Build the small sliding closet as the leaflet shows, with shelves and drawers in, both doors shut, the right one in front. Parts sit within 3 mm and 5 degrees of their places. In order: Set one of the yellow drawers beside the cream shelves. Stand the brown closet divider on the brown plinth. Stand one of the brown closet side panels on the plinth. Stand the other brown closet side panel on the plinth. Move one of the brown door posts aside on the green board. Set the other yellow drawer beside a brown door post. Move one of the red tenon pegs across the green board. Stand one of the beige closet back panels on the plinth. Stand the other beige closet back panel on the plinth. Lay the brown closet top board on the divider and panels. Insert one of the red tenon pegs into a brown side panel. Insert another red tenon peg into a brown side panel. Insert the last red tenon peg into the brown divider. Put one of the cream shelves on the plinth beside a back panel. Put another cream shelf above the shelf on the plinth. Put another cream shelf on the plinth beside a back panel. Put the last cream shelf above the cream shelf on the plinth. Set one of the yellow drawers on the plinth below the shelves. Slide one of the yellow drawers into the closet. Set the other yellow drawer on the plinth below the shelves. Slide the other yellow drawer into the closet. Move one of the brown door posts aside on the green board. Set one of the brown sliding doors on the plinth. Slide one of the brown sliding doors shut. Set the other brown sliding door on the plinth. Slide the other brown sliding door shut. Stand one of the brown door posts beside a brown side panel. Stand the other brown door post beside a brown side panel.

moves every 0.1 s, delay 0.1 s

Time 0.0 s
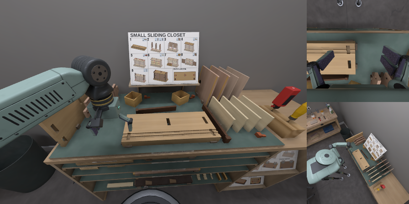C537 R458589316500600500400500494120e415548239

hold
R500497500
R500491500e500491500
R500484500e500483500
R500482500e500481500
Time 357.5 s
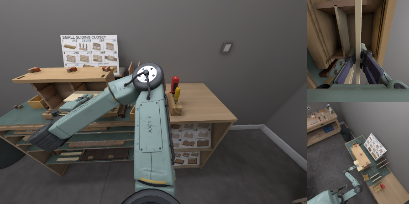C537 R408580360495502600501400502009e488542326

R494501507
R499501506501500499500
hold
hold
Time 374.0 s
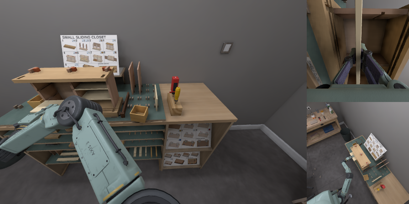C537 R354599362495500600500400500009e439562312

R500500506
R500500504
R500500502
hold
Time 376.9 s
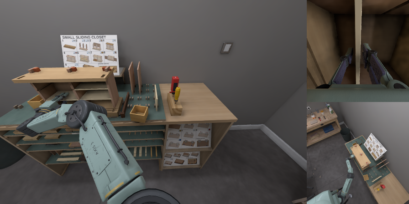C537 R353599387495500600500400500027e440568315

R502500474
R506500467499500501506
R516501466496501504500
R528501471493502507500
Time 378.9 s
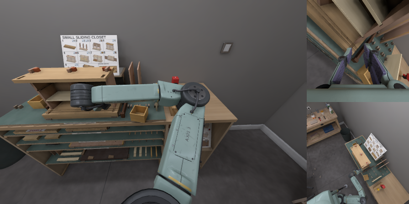C537 R440587367488573567568457559033e535558324

R537473518484509506500e522495486
R536475521485510506500e515491488
R535483523486511505500
R537493525486512504500
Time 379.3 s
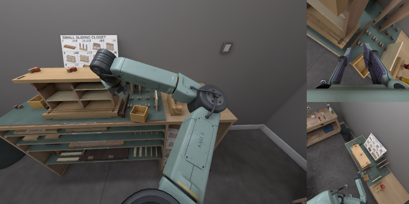C537 R454579374490584553578474557033e542557320

R538504528486514502500
R537510529487514501500
R537512529488514501500
R538512529488515501500
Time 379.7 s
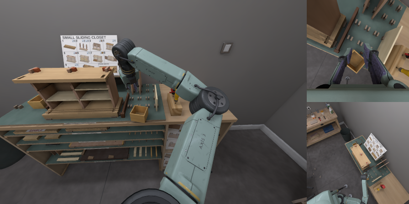C537 R470581386496593536589487544033e543559320

R538513529487515501500
R538513530488515501500
R538513529488515501500
R538512529488515501500
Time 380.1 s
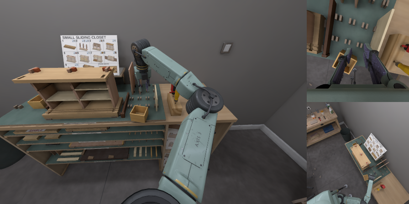C537 R486587399500598518597496526033e539560323

R537512529488514501500
R534511527489513501500
R525509520492510500500
R515505513496507499500
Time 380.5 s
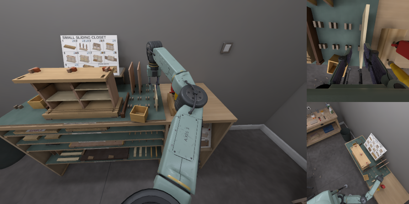C537 R500591409499600501600501508033e528560328

R507502506499503499500
R503500502
hold
hold
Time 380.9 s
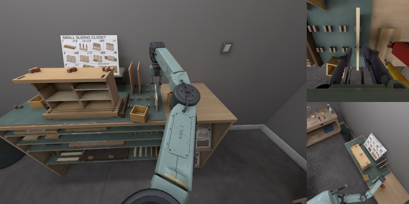C537 R502592411500600500600500505033e525560329

hold
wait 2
R499507501
R499516501
R499527501
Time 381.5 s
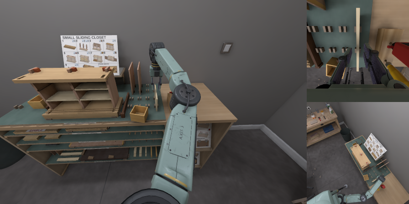C537 R501596411500600500600500505033e526562329

R500532501
R500530501
R500523500
R499515500500500500500
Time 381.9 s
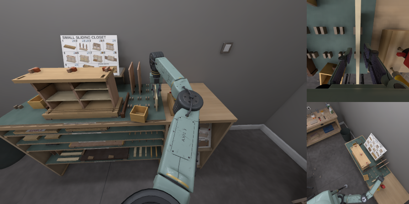C537 R501608412500600500600500505033e531568329

R500509500
hold
hold
R500500500500500500467
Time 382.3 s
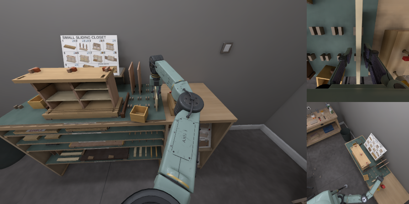C537 R501609412500600500600500505033e531569329

hold
R500500500
hold
hold
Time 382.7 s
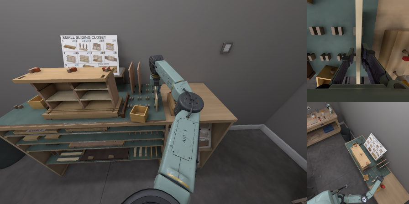C537 R501609412500600500600500505012e531569329

hold
hold
hold
hold
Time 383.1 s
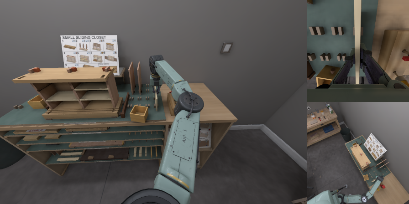C537 R501609412500600500600500505009e531569329

hold
R500493500
R500486499500501500500
R501477492502502502500
R502474484504504504500
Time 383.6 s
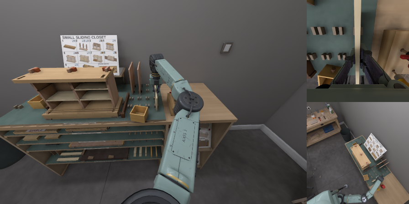C537 R502604410500600501600500504009e532567328

R504474474506508508500
R505478465507510511500
R505479460508511513500
R505479458509512514500
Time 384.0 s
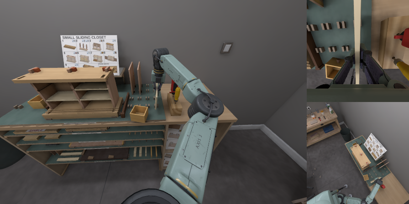C537 R503594397487598514599514492009e553567315

R505479460509511513500
R506479461508511513500
R505479461508511513500
R506479459509511513500
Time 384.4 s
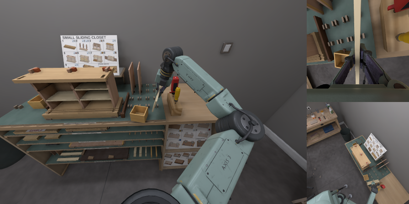C537 R505586380473591530592534479009e570572298

R506479459509511512500
R506479460509511513500e523519459
R505479461509511513500e519521461
R506479461509511513500
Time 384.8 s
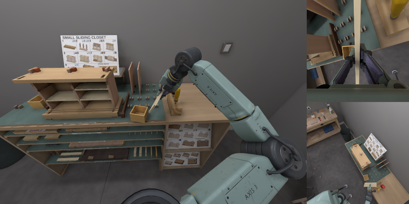C537 R508577363464580548580553471009e581579280

R506479462508510512500
R505481465508509511500
R503486475506507508500
R503491484503505506500
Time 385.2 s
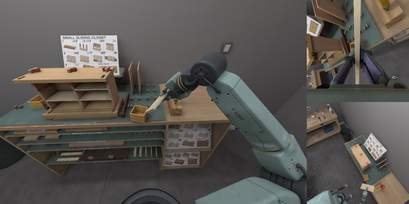C537 R510569349461568562567567468009e585586265

R501495492501502503500
hold
hold
hold
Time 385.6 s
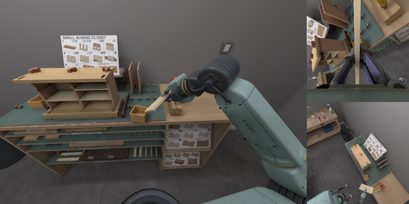C537 R510568347461567563564569467009e585587263

hold
B500502500
B500504500
B500506500
B500508500
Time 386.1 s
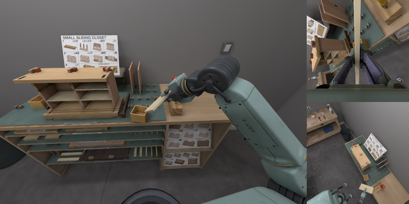C537 R510568347460567563564569467009e586587263

B500510500
B500513500
B500515500
B499517500
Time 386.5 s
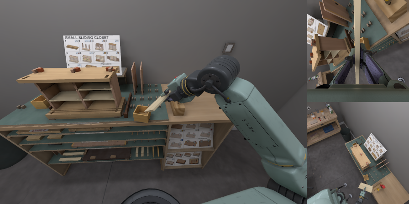C537 R510568347460567563564569467009e586587263

B499518500
B500520500
B500522500
B500524500
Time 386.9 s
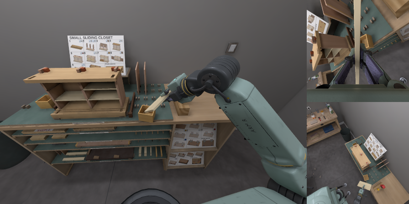C537 R510568347460567563564569467009e585587263

B499526499
B499528499
B499530500
B500531500
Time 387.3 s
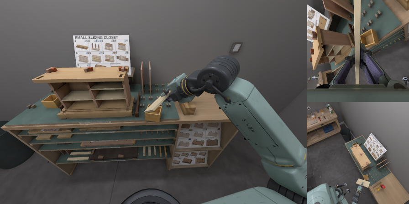C537 R510568347460567563564569467009e587587263

B500533500
B500534500
B499535500
B499536500
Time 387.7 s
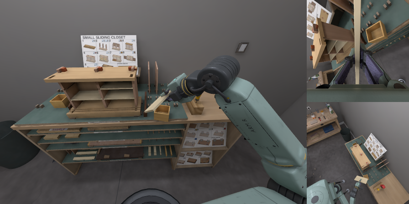C537 R510568347461567563564569467009e586587263

B499539500
B500540500
B500541499
B499541499
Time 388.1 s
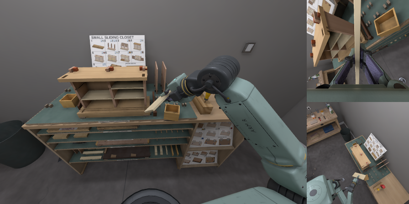C537 R510568347461567563564569467009e588587263

B499542500
B499545500
B500546500
R500500500 B499545500
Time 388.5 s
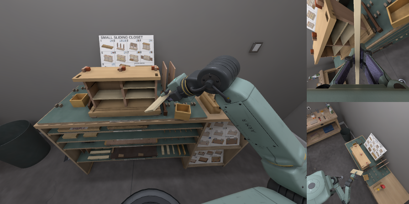C537 R510568347461567563564569467009e586587263

B499545500
B499546499
B500548499
B499548500
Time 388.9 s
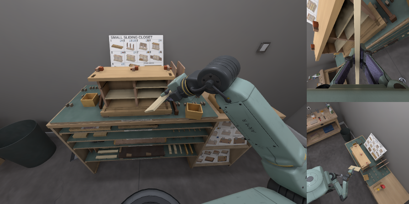C537 R510568347460567563564569467009e585587263

B499548500
B499548500
B500549500
B499549500
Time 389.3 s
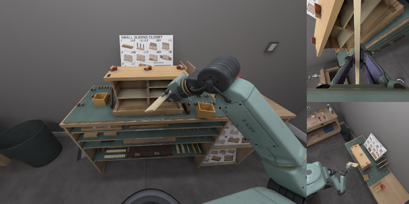C537 R510568347460567563564569467009e588587263

B499548499
B499547499
B500548500
B499547500
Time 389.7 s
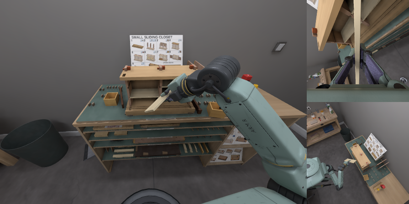C537 R510568347460567563564569467009e585587263

B499547500
B499545500
B500545500
B500545499
